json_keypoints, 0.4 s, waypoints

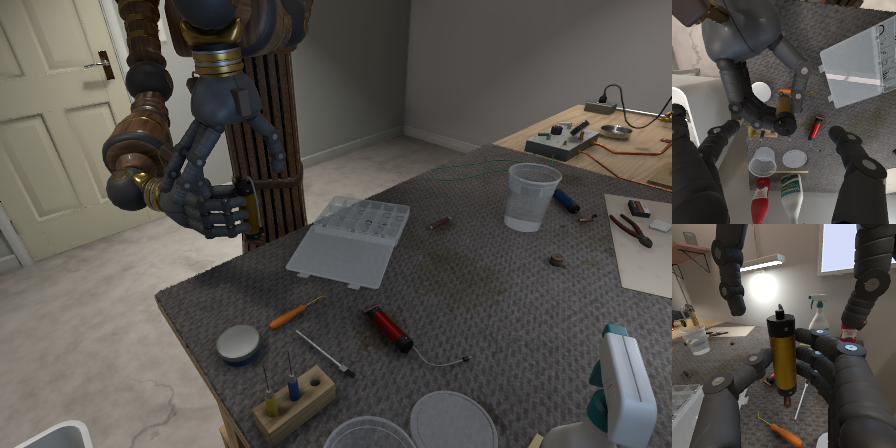R 715 89 249, 39 92 0, 92 -39 0, 22, tips 0 -20 144, 23 19 146, 0 19 146, -23 19 146. L 719 92 307, -2 1 -100, -61 79 2, 105, tips 0 63 146, 23 -102 129, 0 -60 147, -23 -103 129. Camera 1251 217 543, -85 2 -53, 5 100 -4
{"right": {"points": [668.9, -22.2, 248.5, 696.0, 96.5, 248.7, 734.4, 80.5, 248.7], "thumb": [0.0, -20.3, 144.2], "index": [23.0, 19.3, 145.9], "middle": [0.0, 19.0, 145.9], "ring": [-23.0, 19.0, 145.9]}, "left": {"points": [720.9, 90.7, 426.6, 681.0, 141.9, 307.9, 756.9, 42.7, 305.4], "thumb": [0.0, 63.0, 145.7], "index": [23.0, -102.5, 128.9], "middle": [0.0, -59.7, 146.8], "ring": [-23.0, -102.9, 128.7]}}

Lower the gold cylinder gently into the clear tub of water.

{"right": {"points": [668.8, -22.1, 248.7, 702.7, 93.8, 248.9, 727.5, 83.4, 249.0], "thumb": [0.0, 9.7, 128.3], "index": [23.0, 2.1, 139.4], "middle": [0.0, 0.1, 138.1], "ring": [-23.0, 2.1, 139.5]}, "left": {"points": [720.3, 91.7, 424.1, 680.0, 122.4, 304.9, 757.3, 63.0, 303.3], "thumb": [0.0, 52.3, 145.2], "index": [23.0, -102.8, 128.3], "middle": [0.0, -40.6, 146.7], "ring": [-23.0, -103.4, 128.1]}}
